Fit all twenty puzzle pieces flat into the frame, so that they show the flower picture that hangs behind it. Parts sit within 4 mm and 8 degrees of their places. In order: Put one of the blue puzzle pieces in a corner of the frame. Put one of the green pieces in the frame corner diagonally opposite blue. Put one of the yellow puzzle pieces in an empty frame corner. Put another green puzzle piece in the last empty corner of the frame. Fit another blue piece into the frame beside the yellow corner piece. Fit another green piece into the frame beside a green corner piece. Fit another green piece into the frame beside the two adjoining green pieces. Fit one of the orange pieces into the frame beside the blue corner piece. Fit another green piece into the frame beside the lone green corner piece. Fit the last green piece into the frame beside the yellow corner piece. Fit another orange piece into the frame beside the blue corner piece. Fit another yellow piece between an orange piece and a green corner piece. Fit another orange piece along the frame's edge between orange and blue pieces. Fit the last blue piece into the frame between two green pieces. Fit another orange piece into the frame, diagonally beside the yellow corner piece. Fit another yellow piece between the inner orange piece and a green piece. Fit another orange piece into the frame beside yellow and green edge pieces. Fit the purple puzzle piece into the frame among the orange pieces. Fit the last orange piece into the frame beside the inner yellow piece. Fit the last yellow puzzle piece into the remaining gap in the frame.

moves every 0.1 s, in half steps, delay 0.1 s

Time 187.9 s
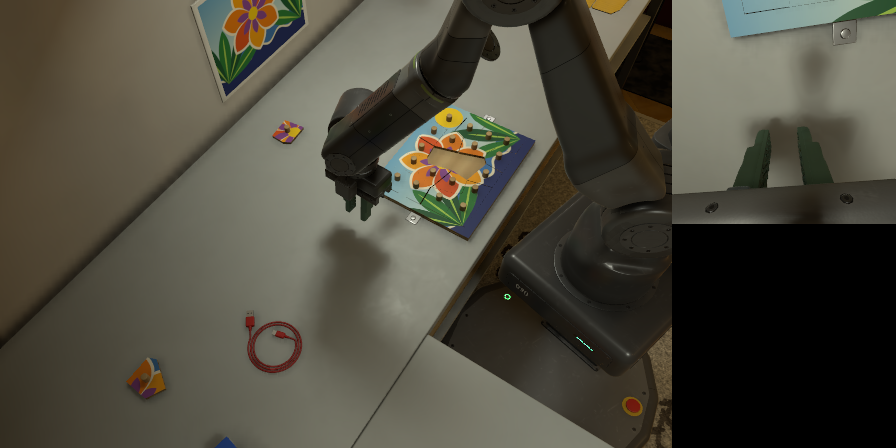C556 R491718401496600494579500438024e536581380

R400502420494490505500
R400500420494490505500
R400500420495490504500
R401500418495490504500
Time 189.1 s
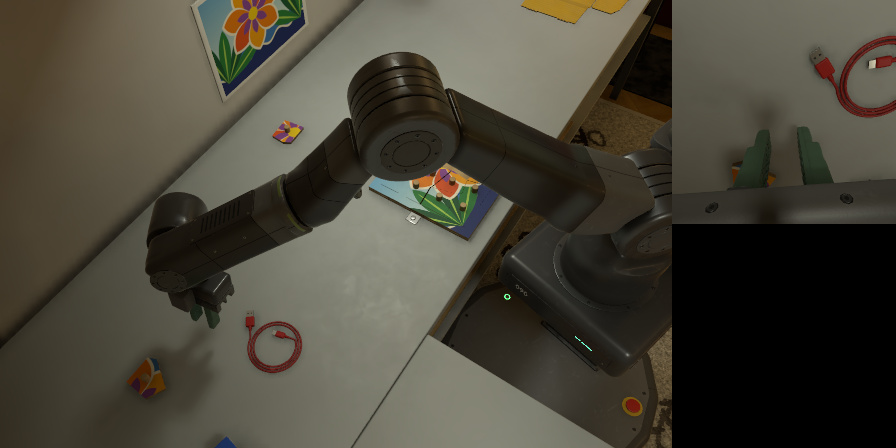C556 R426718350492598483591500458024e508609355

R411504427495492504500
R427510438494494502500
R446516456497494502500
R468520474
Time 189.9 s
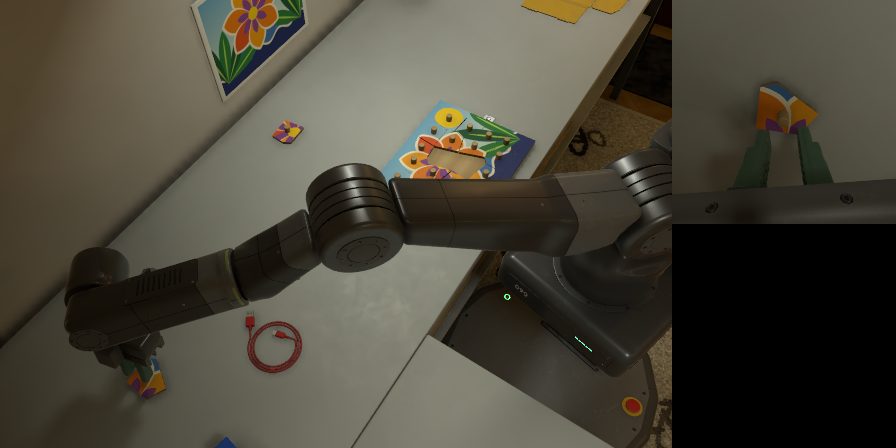C556 R401722331492597478594500465024e495639347

hold
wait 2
R504500502
R507498502
hold
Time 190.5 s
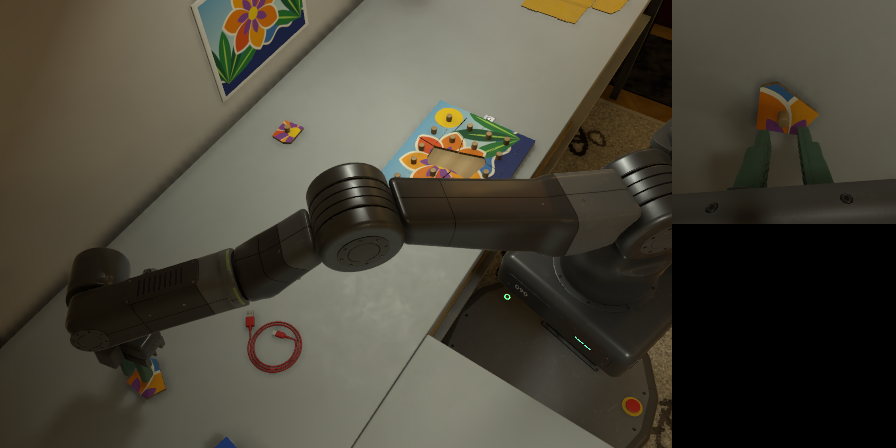C556 R402723331492597478594500465024e496638347

hold
hold
R500510500
R500520500
R501528502
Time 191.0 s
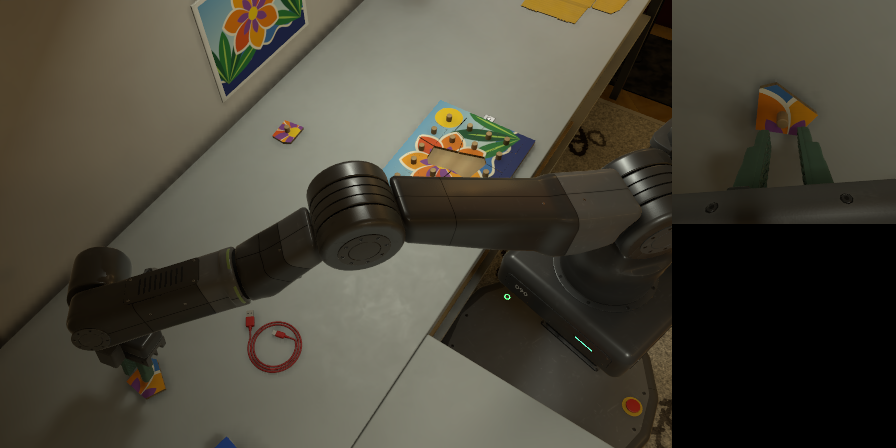C556 R402723331492597478594500465024e496638347

R503528500498500501500
R503524500
R503514500
hold
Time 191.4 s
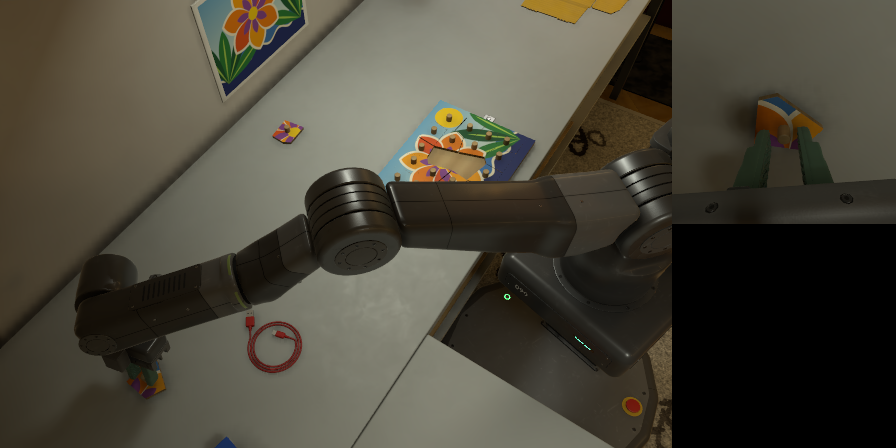C556 R402729331491597477594500465024e495641347

hold
R502500499500500500476
hold
hold
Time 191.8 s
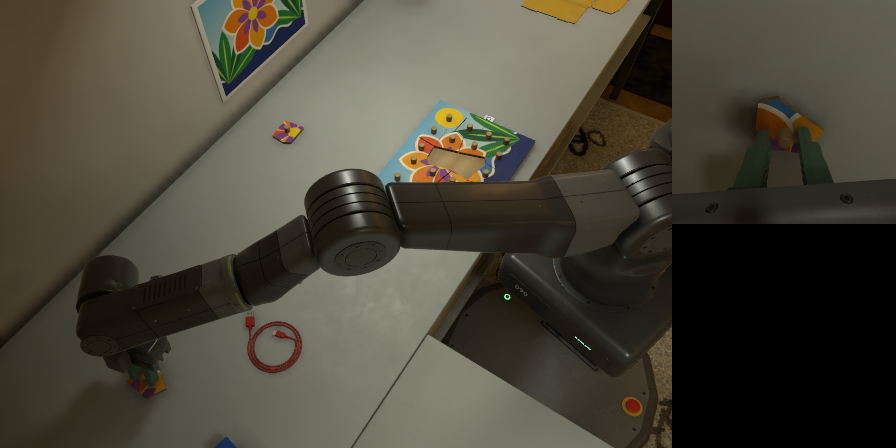C556 R402729331491597477594500465024e495641347

R504500499
hold
hold
hold
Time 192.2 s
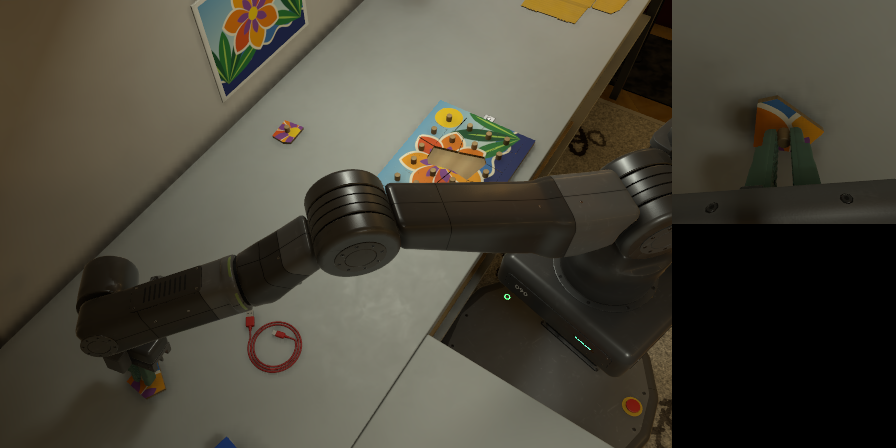C556 R402729331491597477594500465011e495641347

R503488500
R503474500
R508456504500502500500
R516448511500504500500
R537448525500508500500
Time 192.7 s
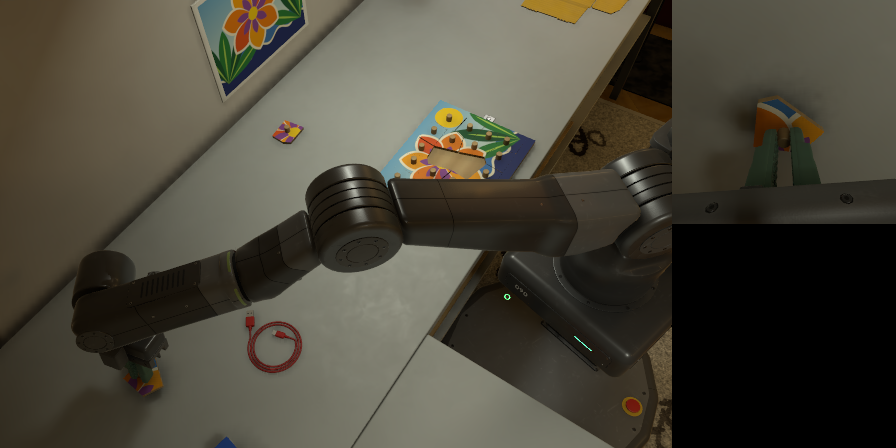C556 R402724331491597477594500465011e496638347

R556456540500512500500
R578470556500518500500
R595488568502524499500
R603498574502526499500
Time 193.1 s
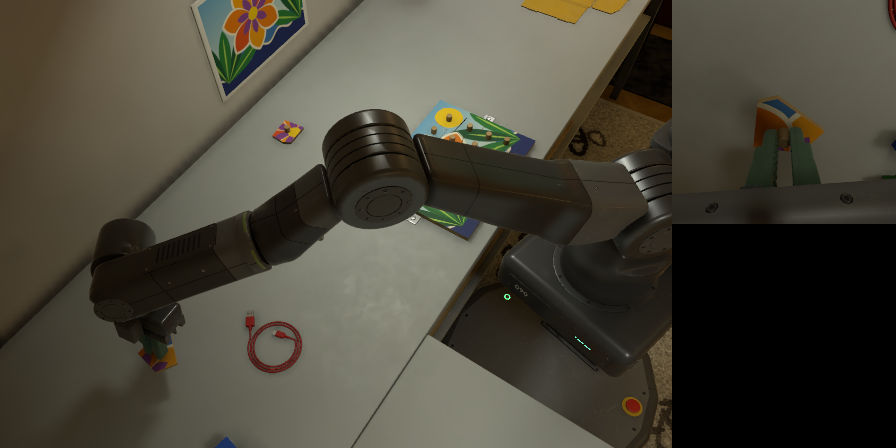C556 R413715339489597478590500456011e503618352

R606502575500526500500
R606502575500524500500
R606502575502524499500
R604502576500526497500
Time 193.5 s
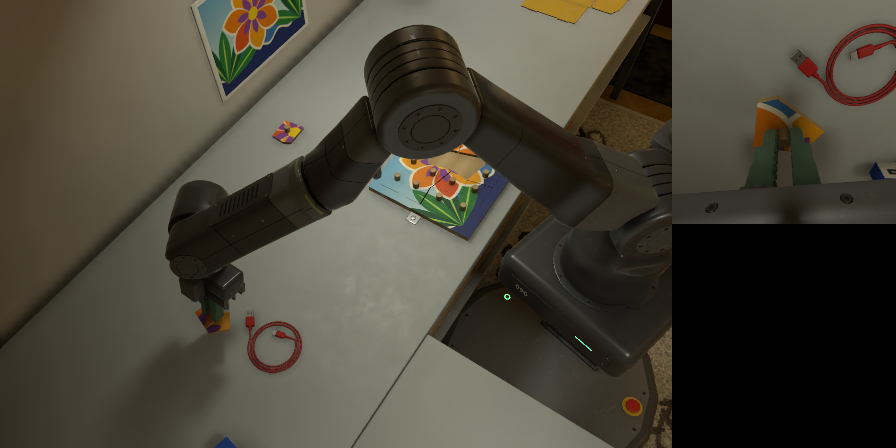C556 R435715355484597480580501440011e515599359

R604502576500526497500
R606500575502526499500
R606500575500526500500
R606502575500526500500
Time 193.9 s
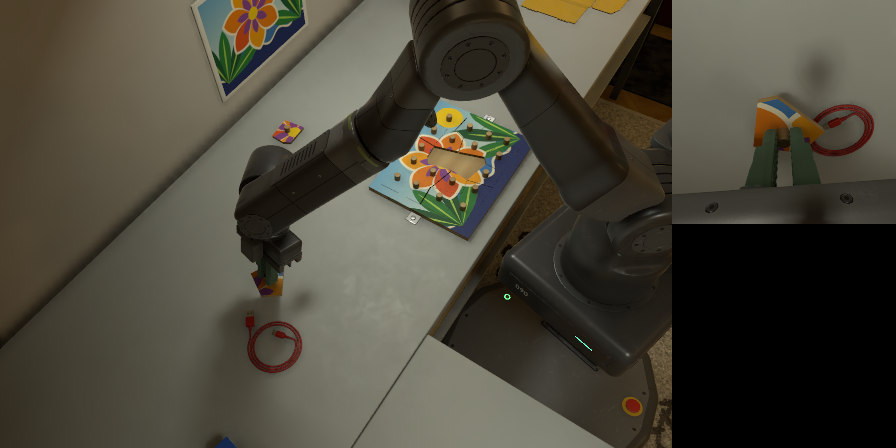C556 R457715371482597484567500426011e526588367

R604502576502524499500
R604502576502524499500
R604502576500526500500
R604502576500526500500
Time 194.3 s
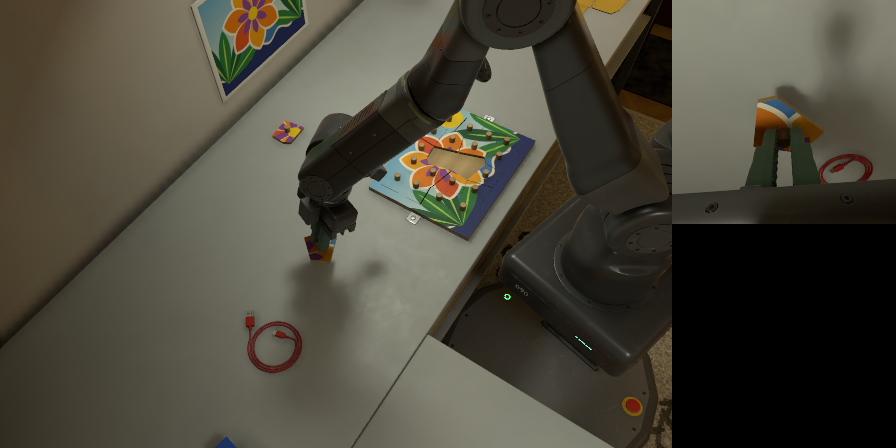C556 R479715388479597487552500414011e537580375

R604500576502526499500
R604502576502526499500
R606502575502526499500
R604502576500524500500
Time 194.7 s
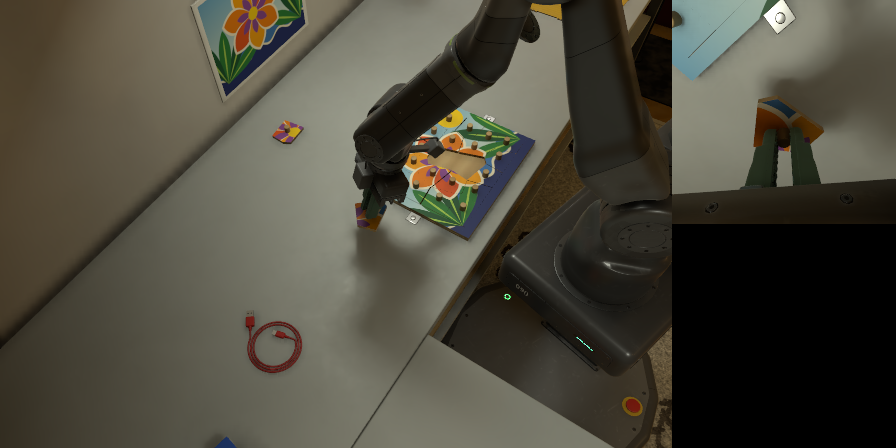C556 R501715404476597492534500406011e547575383

R604502576500524500500
R604504576500526497500
R604502576500526497500
R602502576502526499500
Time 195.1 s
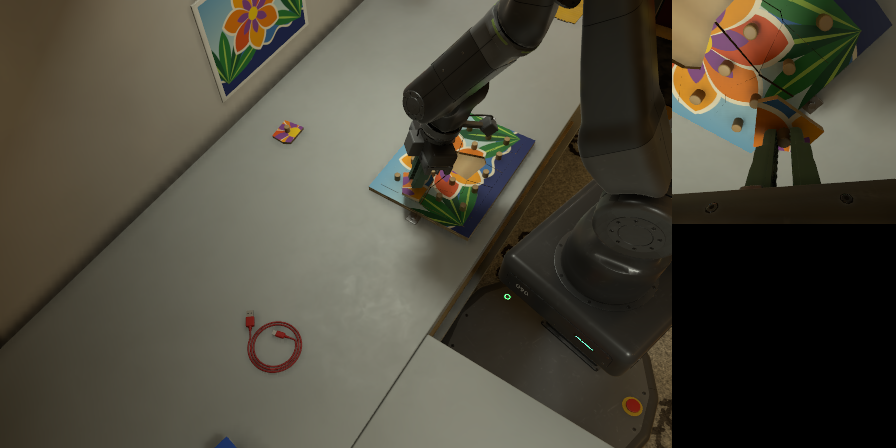C556 R524715420475597496516500401011e557572393

R596504572502524499500
R582512560502520499500
R564522547500516500500
R539534528
